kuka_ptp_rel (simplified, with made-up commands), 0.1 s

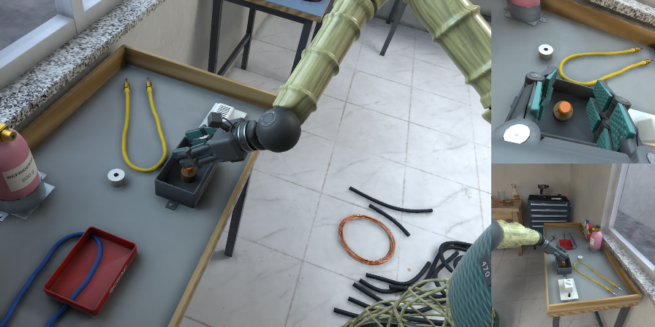R joints 123 40 47 120 44 65 107, 813 -189 106, 78 -15 -60, -19 -98 1, 55. Torso joints 566. Camera 681 420 750, 0 -68 -73, -98 -15 14

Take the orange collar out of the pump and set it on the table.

; hold
